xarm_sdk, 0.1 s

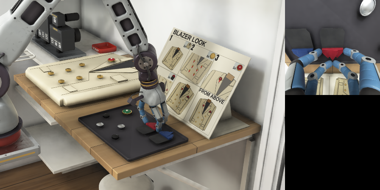R 803 -129 29, 23 1 -97, -3 100 0, 53, tips 18 -34 147, 18 35 147, -18 7 147, -18 -8 147. Camera -33 -1248 744, 52 75 -40, 83 -56 3
arm.set_servo_cartesian([802.7, -129.5, 28.7, 179.8, 13.4, -178.1])
arm.set_gripper_position(357)
arm.move_thumb(18.3, -33.8, 146.9)
arm.move_index(18.4, 35.1, 146.7)
arm.move_middle(-18.4, 7.1, 147.4)
arm.move_ring(-18.4, -7.6, 147.3)

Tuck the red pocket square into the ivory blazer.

arm.set_servo_cartesian([802.7, -129.5, 28.6, 179.8, 13.5, -178.1])
arm.set_gripper_position(225)
arm.move_thumb(18.3, -16.6, 142.9)
arm.move_index(18.4, 11.1, 141.4)
arm.move_middle(-18.4, -12.6, 136.6)
arm.move_ring(-18.4, 12.3, 136.4)
